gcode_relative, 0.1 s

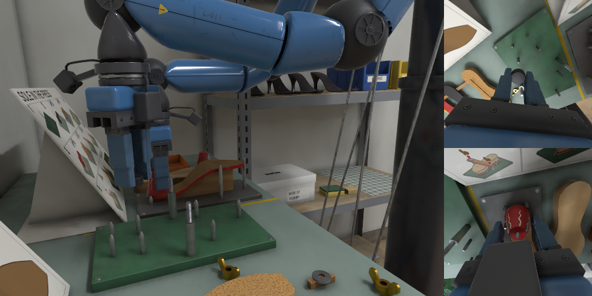R 554 -61 877, 0 0 -100, 13 -99 0, 59. L 593 166 961, 0 0 -100, -60 -80 0, 26. Base. Camera 561 589 1083, -22 -95 -21, -97 23 -3

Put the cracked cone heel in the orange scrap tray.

T1 G91 G1 X0.0 Y0.0 Z0.0 A0.0 B0.0 C0.0 S32.8
T2 G91 G1 X0.0 Y0.0 Z0.0 A0.0 B0.0 C0.0 S0.0
